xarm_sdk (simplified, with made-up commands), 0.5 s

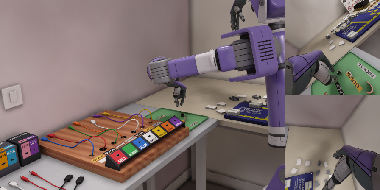R 562 -368 437, -44 18 -88, 83 -29 -47, 96, tips 15 -12 123, 21 106 124, 4 106 125, -13 107 122. L 529 85 84, -1 4 -100, -20 98 4, 4, tips 15 -33 124, 16 -60 125, 6 -44 74, -10 -40 66. Base. Camera -763 1141 645, 80 -52 -29, -55 -83 -5
right.set_servo_cartesian([561.7, -368.1, 437.0, -151.7, -1.1, 69.9])
right.set_gripper_position(850)
right.move_thumb(15.0, -12.1, 123.0)
right.move_index(21.1, 105.7, 124.2)
right.move_middle(4.0, 106.3, 125.3)
right.move_ring(-12.5, 106.7, 121.6)
left.set_servo_cartesian([528.7, 84.9, 84.5, 177.5, -0.3, -168.3])
left.set_gripper_position(38)
left.move_thumb(15.2, -32.8, 124.2)
left.move_index(15.9, -60.3, 125.0)
left.move_middle(6.1, -43.8, 74.3)
left.move_ring(-10.2, -40.1, 66.1)
base.move(0.0, 0.0, 0.0)

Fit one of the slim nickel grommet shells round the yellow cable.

right.set_servo_cartesian([561.6, -368.1, 436.5, -151.7, -1.1, 69.9])
right.move_thumb(14.9, -12.0, 123.1)
left.set_servo_cartesian([531.3, 55.6, 54.8, 176.9, 0.1, -171.6])
left.set_gripper_position(37)
left.move_thumb(15.1, -33.0, 124.2)
left.move_index(15.7, -60.7, 125.0)
left.move_middle(6.0, -43.8, 73.6)
left.move_ring(-10.2, -40.1, 66.2)
base.move(0.2, 0.1, 0.0)
